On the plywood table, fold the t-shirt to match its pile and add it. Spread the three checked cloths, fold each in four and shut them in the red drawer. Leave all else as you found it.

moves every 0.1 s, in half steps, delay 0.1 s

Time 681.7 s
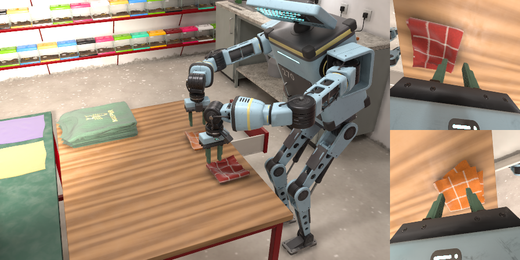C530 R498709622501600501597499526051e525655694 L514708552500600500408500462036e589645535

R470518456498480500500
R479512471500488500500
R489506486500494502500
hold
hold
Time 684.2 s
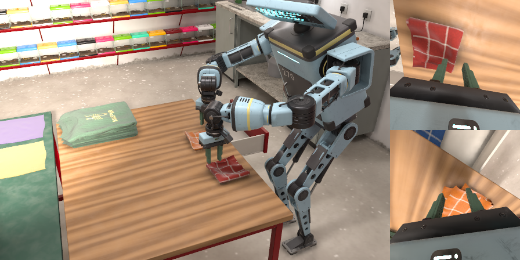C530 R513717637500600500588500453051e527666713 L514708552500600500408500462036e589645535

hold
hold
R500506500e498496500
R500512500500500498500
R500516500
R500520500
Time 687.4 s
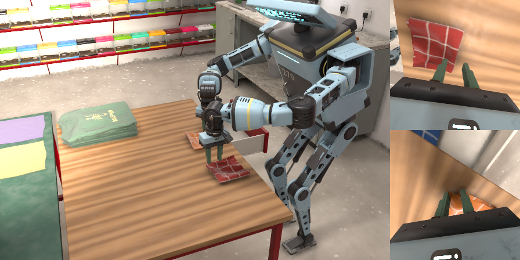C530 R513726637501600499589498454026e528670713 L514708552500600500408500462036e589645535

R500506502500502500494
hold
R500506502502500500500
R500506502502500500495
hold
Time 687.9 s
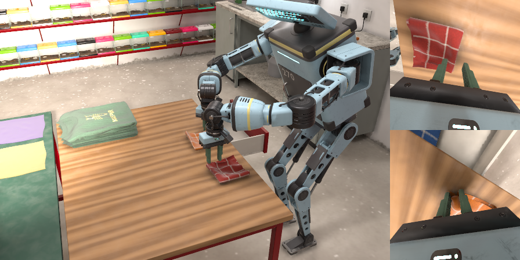C530 R513726637501600499588498453015e528670713 L514708552500600500408500462036e589645535

R498506502
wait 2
R498498502
R501488504502500500506
R501472506
R503460508500500502511
R505458507500496502500
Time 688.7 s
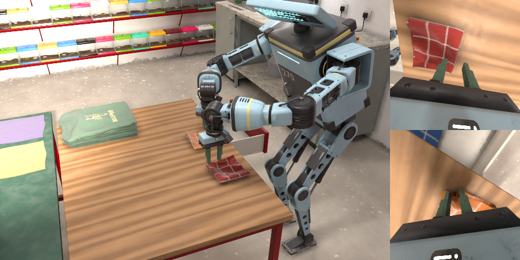C530 R513722638501600500588499453027e527668714 L514708552500600500408500462036e589645535

R503462504500492502505
R493466493502482502500
R485472484502474500505
R478476477500470500500
R473478470500470500505
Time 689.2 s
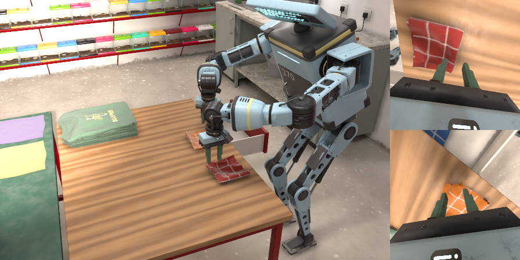C530 R512713636500600500595500467037e525663711 L514708552500600500408500462036e589645535

R468482467500470500500
R470488466500470500503
R472494468500470500500
R473498472500472500500e498480466
R473500472500472502500
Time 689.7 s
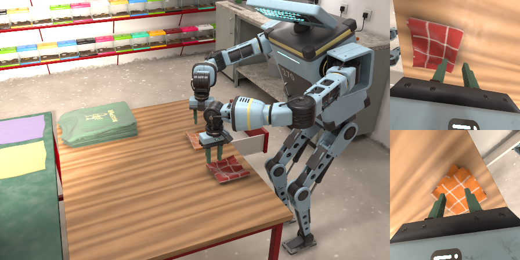C530 R504709628501600500600499495045e524657701 L514708552500600500408500462036e589645535

R475502472500470502504
R477504471500470500500
R477504469500470500500
R477508471500472500500
R479508473500474500503
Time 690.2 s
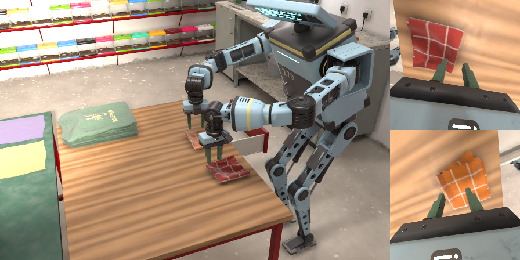C530 R497710620500600500597499523049e525654690 L514708552500600500408500462036e589645535

R484506478498480500500
R489506486498486502500
R493504495
hold
R500500498500500500500
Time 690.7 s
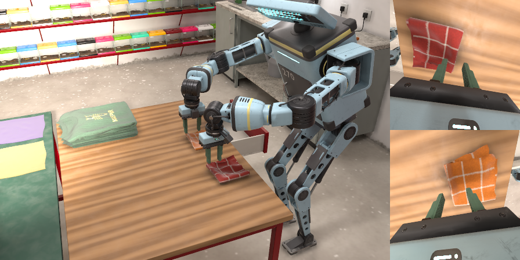C530 R493711616500600500593500536052e526654685 L514708552500600500408500462036e589645535

hold
hold
R500506500
R500512498502502498500
R502520498501502494500
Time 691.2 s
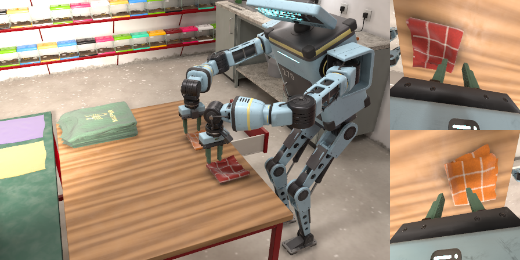C530 R493712616500600500593500536052e527654684 L514708552500600500408500462036e589645535

R501526496501502494500
R502528498503502495500
R502528498503500495500
R500528500501500496500
R500528500
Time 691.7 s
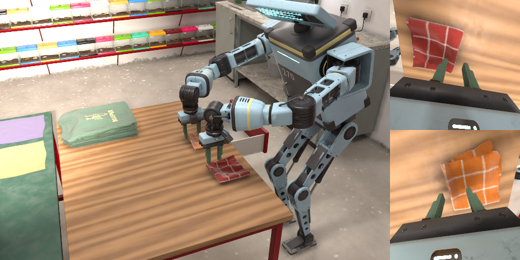C530 R493719615506600502593494535052e530657679 L514708552500600500408500462036e589645535

R500528500
R500526498500500500500
R500522498
R500516500
hold
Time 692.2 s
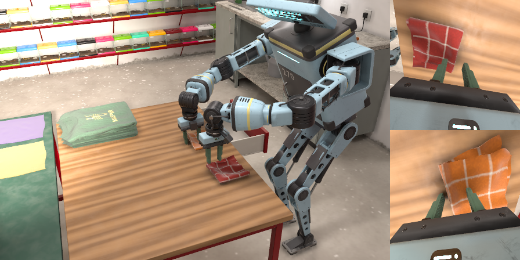C530 R493726615506600502594493535052e531659678 L514708552500600500408500462036e589645535

R500506502
hold
hold
R502506502502500498494
R505506503502500498489
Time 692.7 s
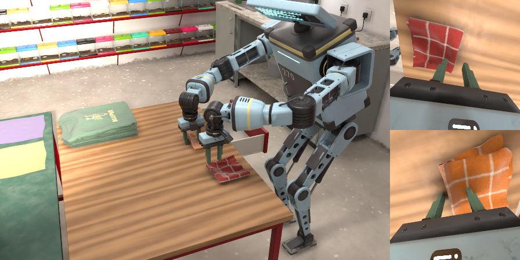C530 R493726615506600502594494535052e531659678 L514708552500600500408500462036e589645535

R507506503
R507506503502500498495
R507506505501500496500
R507506503501500496493
R509506505
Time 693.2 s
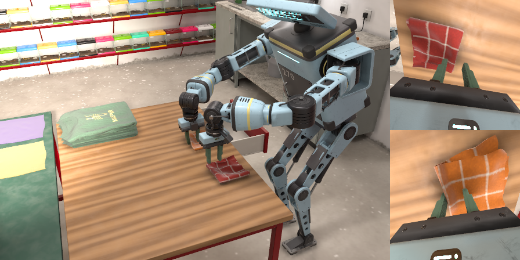C530 R494726615508600503593492535031e531659678 L514708552500600500408500462036e589645535

R509506505502500498496
R509506505501500496500
R507506503501500496494
R509506503503500495500
R509506503503500493495
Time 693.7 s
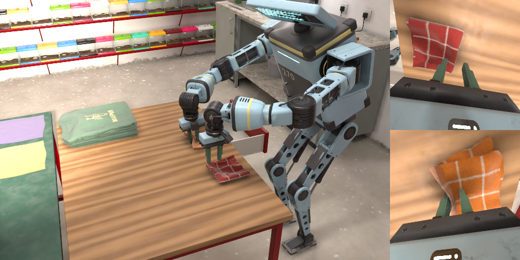C530 R496726616510599504593489535022e531659678 L514708552500600500408500462036e589645535

R509506505
R509506505501500494491
R509506505503500493491
R505508505
R505506503502500500495
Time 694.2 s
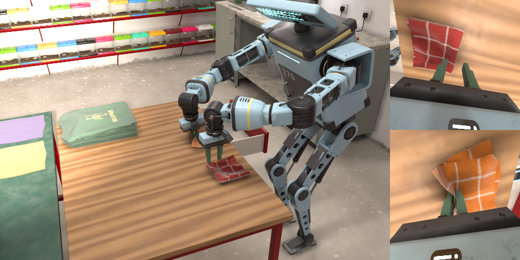C530 R497726616514599505593485535008e532659677 L514708552500600500408500462036e589645535

R505506503
hold
hold
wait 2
R503500504
R505492503
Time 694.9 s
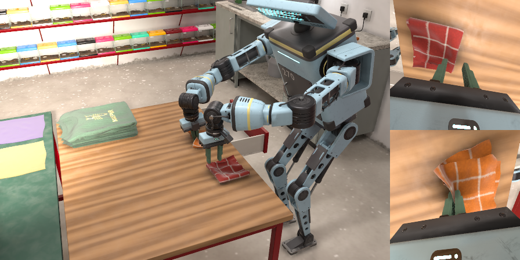C530 R498726616514599506593485535003e532659677 L514708552500600500408500462036e589645535

R505484503
R505476503
R507472503498500500500e485486521
R509472503498500502500
R509474503499502504500
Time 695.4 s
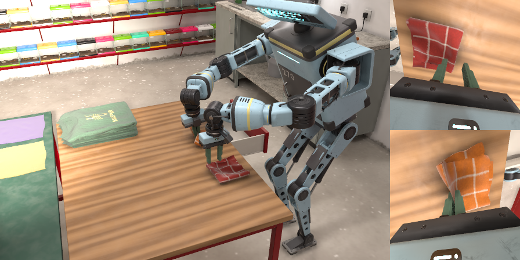C530 R500719617513599505593486535003e529657682 L514708552500600500408500462036e589645535

R509476503499500506500
R509480505499500504500
R509486505498500502500
R505492503
hold
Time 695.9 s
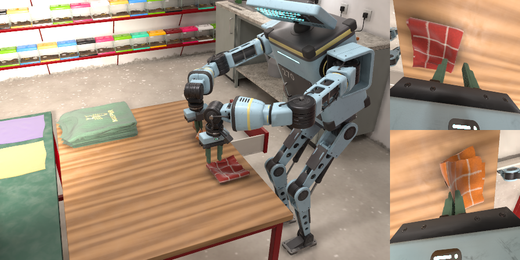C530 R502715618510599504593489535003e527657687 L514708552500600500408500462036e589645535

hold
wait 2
R502496500
R506490501
R511480504
R513476508
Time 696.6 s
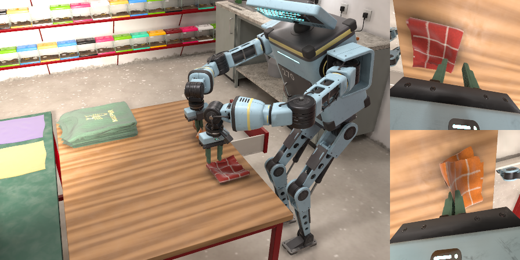C530 R503713618510599504593489535003e526656688 L514708552500600500408500462036e589645535

R516474510502500498500
R518474509
R518474509502500498500
R520476509
R522476511501500496500
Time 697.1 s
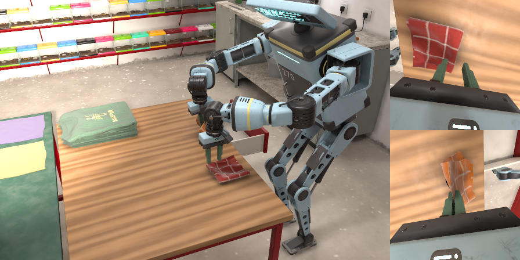C530 R507706621511599505593488534003e525655692 L514708552500600500408500462036e589645535

R522476511
R520478513501500496500
R522482511
R518486509
R513490506
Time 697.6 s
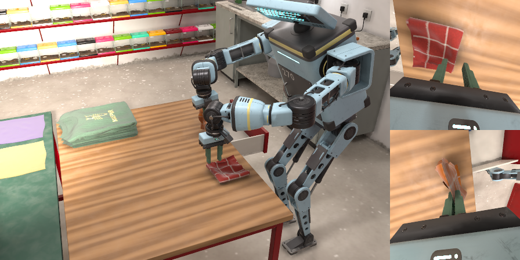C530 R513700623514599505593485535003e524654695 L514708552500600500408500462036e589645535

hold
R502498500502500498500
R500500500
R500500500500500500500
hold
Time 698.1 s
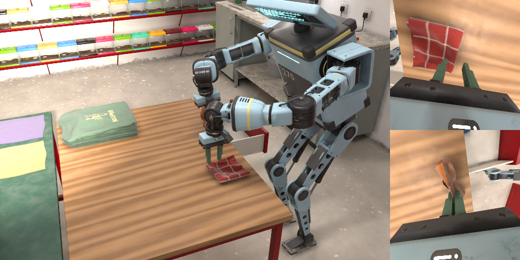C530 R515699624515599506593484534003e524654695 L514708552500600500408500462036e589645535

hold
hold
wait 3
R503490506e495486507
R504482512500498500500e490474514
R507482519500494502500e489474520
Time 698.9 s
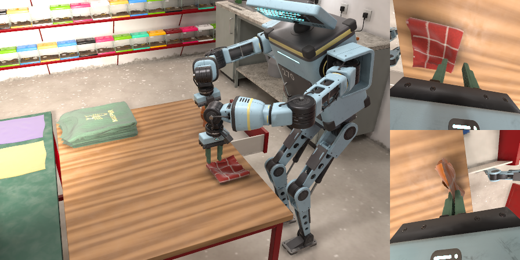C530 R515697625514599506592484535003e523651697 L514708552500600500408500462036e589645535

R511488529502490500500e492484526
R512492536502486500500e491482534
R513496542502484500500e491478542
R514500548502482500500e493486544
R514500550502480500500
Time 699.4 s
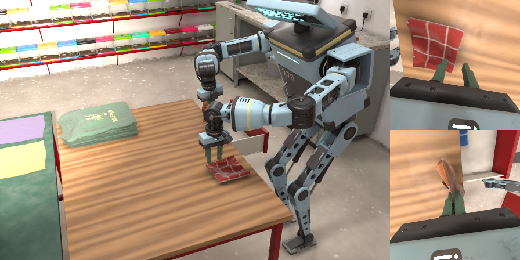C530 R519695635513599509587485546003e521646707 L514708552500600500408500462036e589645534

R515502552502480498500
R515500554502482498500
R515500556500482500500
R515500556500482500500
R513500557502482500500
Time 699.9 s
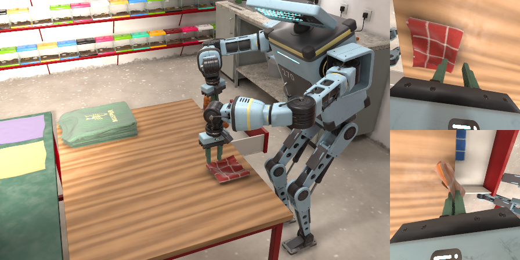C530 R523696649512599511579484560003e521647718 L514708552500600500408500462036e589645534

R513500557502482500500
R513502557502482500500
R511502555502482500500
R509502553502482500500
R508502549502480500500
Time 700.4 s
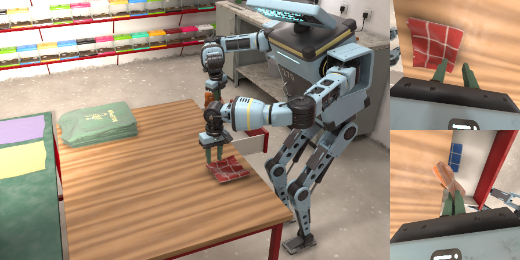C530 R526696665509599514566483573003e524647734 L514708552500600500408500462036e589645534

R508500547502480498500e513488542
R506500546502480498500
R503500542502478500500
R503504542504478499500
R503502542504478499500
